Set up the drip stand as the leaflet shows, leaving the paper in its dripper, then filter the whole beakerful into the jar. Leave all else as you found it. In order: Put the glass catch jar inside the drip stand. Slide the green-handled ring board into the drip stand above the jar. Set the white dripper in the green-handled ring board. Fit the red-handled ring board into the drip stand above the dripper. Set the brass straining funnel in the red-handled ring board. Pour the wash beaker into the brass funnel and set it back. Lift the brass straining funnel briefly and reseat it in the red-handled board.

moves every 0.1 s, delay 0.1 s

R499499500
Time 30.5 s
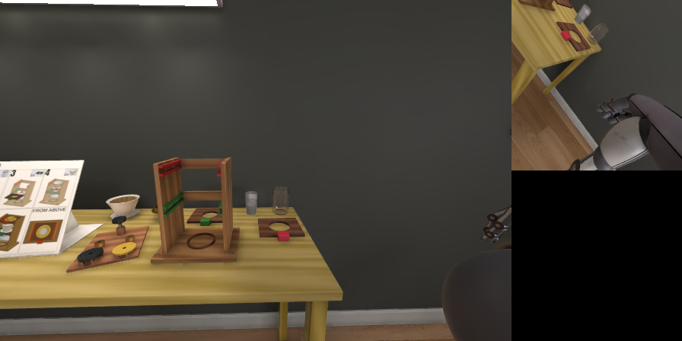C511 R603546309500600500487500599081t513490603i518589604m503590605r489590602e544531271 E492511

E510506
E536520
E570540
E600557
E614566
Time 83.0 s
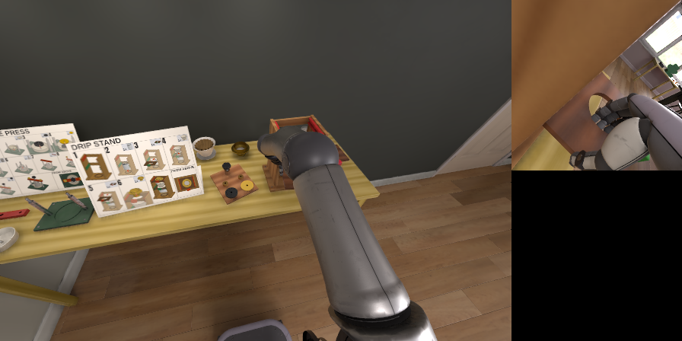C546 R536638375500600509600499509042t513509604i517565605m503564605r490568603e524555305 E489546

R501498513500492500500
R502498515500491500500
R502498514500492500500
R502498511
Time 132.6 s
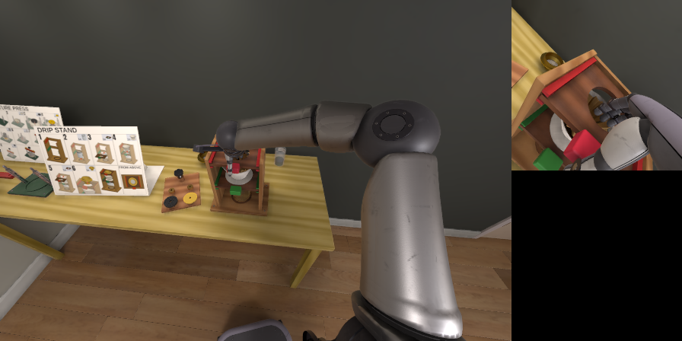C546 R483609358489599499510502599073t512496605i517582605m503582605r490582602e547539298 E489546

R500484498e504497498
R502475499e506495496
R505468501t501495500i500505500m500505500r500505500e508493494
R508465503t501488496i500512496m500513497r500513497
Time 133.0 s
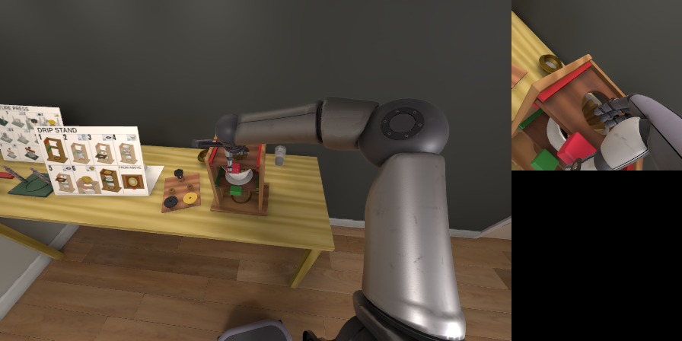C546 R483603358489599499510502599072t512497605i517582605m503582605r490582602e548538297 E489546

R510465505
R510472505
R508479505
Rm500501500
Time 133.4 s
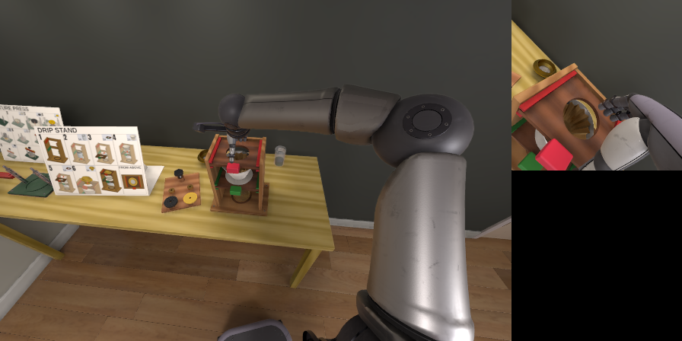C546 R486593360489599499510503599081t513486601i517593602m503594602r490595600e551536295 E489546

hold
hold
hold
R499499499
B504503500
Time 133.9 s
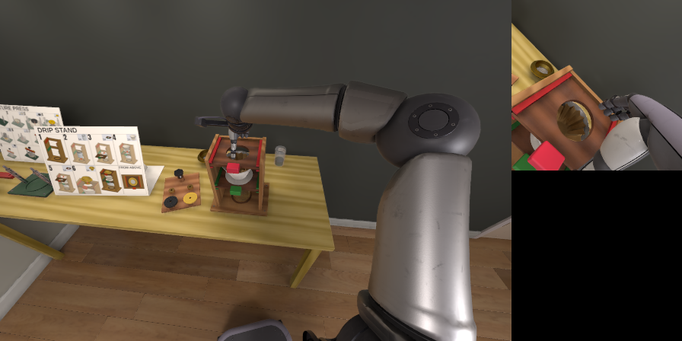C546 R487591361489599499510503599081t513485601i517594602m503595603r489595599e552535294 E489546

B510509500
B517517500
B524524500
B531530500
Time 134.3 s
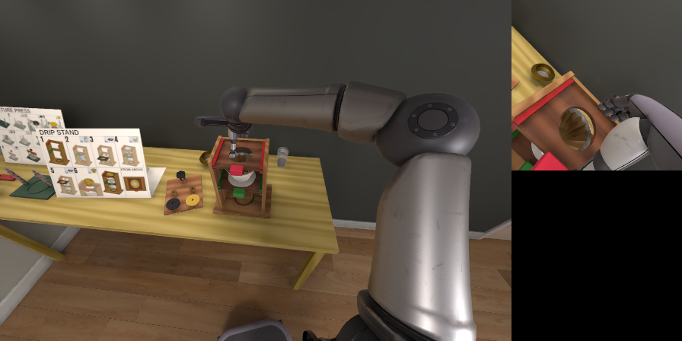C546 R487591361489599499510502599081t513485601i517594602m503595603r489595599e552535294 E489546

B537535500
B542540499
B546544499
B549547500
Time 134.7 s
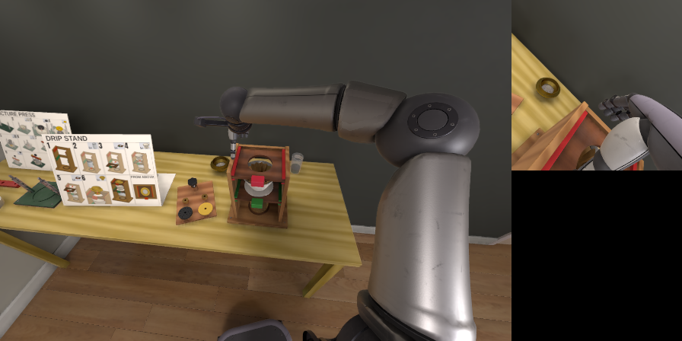C546 R487591361489599499510502599081t513485601i517594602m503595603r489595599e553535293 E489546

B551548500
B552550500
B552550499
R500499499 B551550500
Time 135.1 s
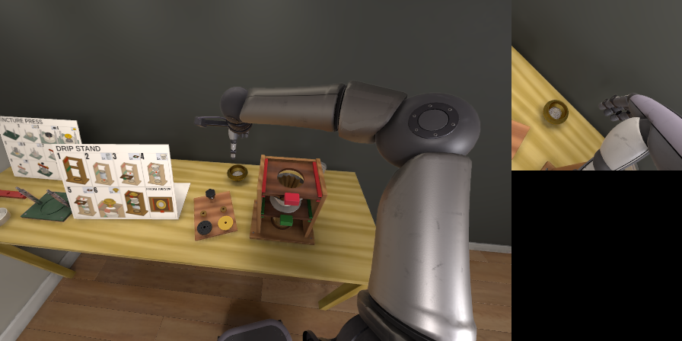C546 R487591361489599499510503599081t513485601i517594602m503595603r490595599e555535292 E489546

B550547500
B547545500
B543541499
B538536500
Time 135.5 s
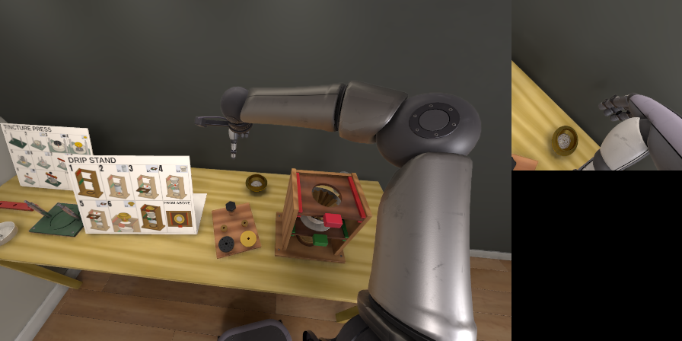C546 R488591361489599499510503599081t513485601i517594602m503595603r490595599e552535294 E489546

B532531500
B526525500
B519519499
B512511500
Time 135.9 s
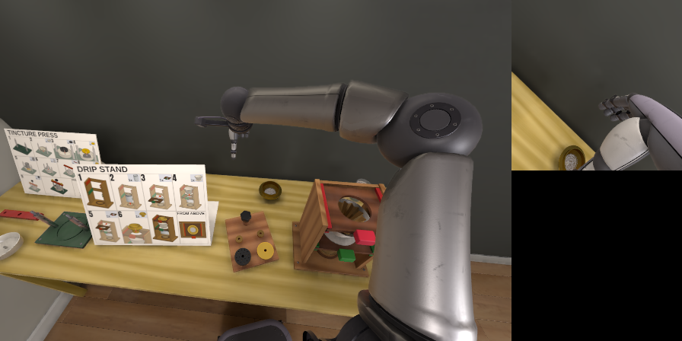C546 R488591360489599499510503599081t513485601i517594602m503595603r490595599e552535294 E489546

B505505500
hold
hold
hold
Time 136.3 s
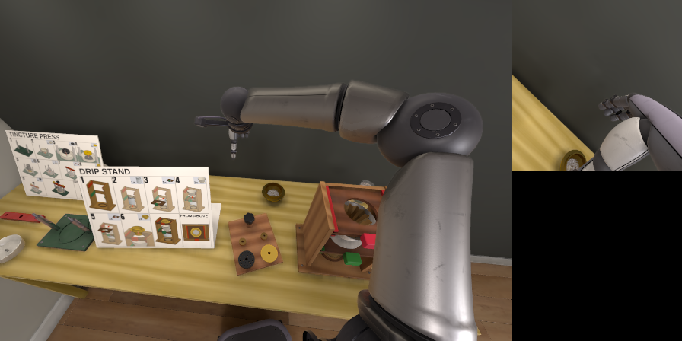C546 R488591360489599499510502599081t513485601i517594602m503595603r490595599e552535294 E489546

hold
hold
hold
hold
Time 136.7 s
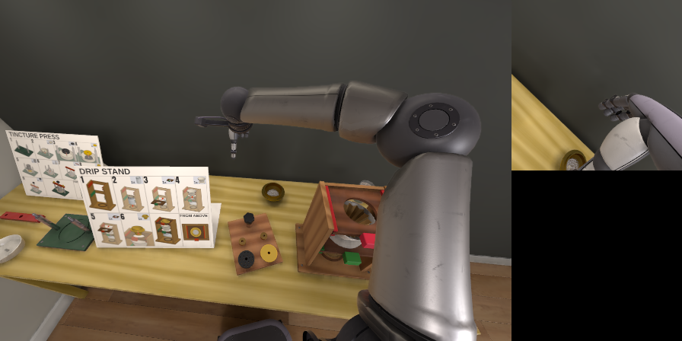C546 R487591361489599499510503599081t513485601i517594602m503595603r490595599e552535294 E489546

R502503500500501500500
R504509501500502499500
R510520504500505499500
R515530506500508498500
R522541508500511498500
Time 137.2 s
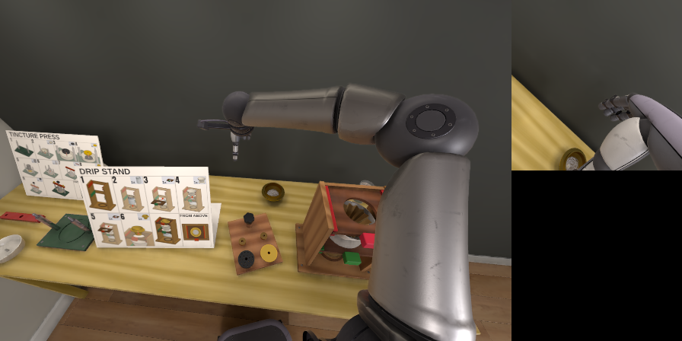C546 R489595362489599499513503599081t513485601i517594602m503595603r490595599e552536295 E489546

R526549510500513498500e500514511
R529554512500514497500e499518513
R530557512499515497500e497521515
R531558513500515497500e494522515
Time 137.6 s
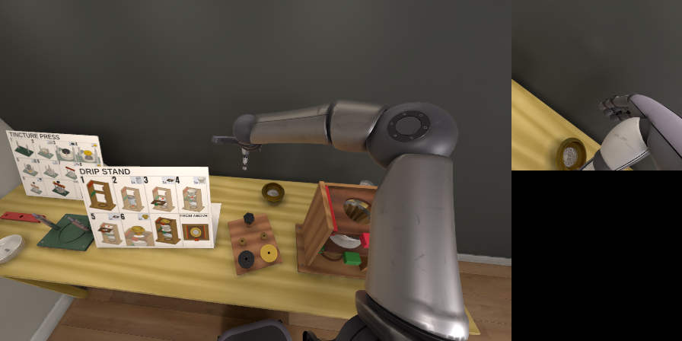C546 R498611365492600500527502596081t513485601i517594602m503595603r490595599e552540298 E489546

R530558512500515497500e493524515
R531557512500515497500e492527516
R531557512500515497500e492530516
R531557512500515497500e491532516
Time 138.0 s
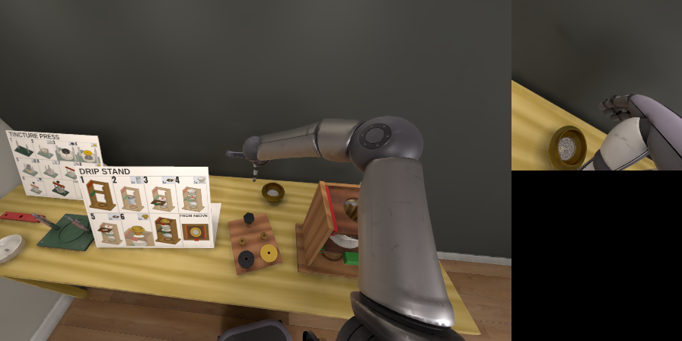C546 R508629369495600500543502590081t513485601i517594602m503595603r490595599e550547302 E489546

R529556512500515497500e490535515
R527551511500514497500
R524544510500512497500
R518533507500509498500
